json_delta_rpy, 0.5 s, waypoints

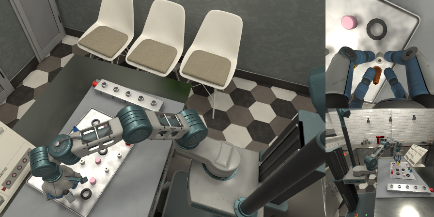R 617 296 61, 0 0 -100, 56 83 0, 33, tips 0 -26 158, 26 0 158, 0 26 158, -26 0 158. Base. Camera 228 496 993, 13 -59 -79, -96 -28 5

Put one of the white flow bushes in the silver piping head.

{"arm": {"position": {"x": 0.0, "y": -0.4, "z": -18.0}, "rotation": {"roll": 0.1, "pitch": -0.1, "yaw": 0.0}, "grip": 0.08, "thumb": {"thumb_x": 0.0, "thumb_y": 9.8, "thumb_z": 0.0}, "index": {"index_x": -11.3, "index_y": 0.0, "index_z": 0.1}, "middle": {"middle_x": 0.0, "middle_y": -11.3, "middle_z": 0.1}, "ring": {"ring_x": 11.3, "ring_y": 0.0, "ring_z": 0.1}}, "base": {"forward": 0.1, "left": 0.0, "turn_left": 0.0}}
